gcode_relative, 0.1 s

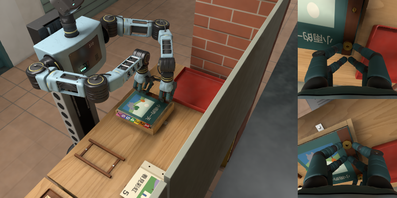R 348 132 94, 0 0 -100, 34 94 0, 20, tips 19 -18 131, 19 19 131, -19 8 127, -19 -8 128. L 488 140 94, 0 -1 -100, -15 99 -1, 20, tips 19 19 131, 19 -17 131, -19 -7 128, -19 9 128. Base. Camera 954 -671 1048, -41 57 -71, 84 54 -5

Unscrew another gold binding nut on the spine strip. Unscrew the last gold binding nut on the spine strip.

T1 G91 G1 X-2.6 Y-2.9 Z0.4 A0.0 B0.0 C-12.3 S36.4
T1 M100 (thumb) 0.0 -3.4 0.0
T1 M100 (index) 0.0 1.5 0.0
T1 M100 (middle) 0.0 5.5 1.5
T1 M100 (ring) 0.0 -5.5 1.5
T2 G91 G1 X-0.7 Y-3.9 Z0.0 A-0.1 B0.0 C-12.5 S35.8
T2 M100 (thumb) 0.0 1.1 0.0
T2 M100 (index) 0.0 -2.1 0.1
T2 M100 (middle) 0.0 -6.0 1.0
T2 M100 (ring) 0.0 5.0 1.0
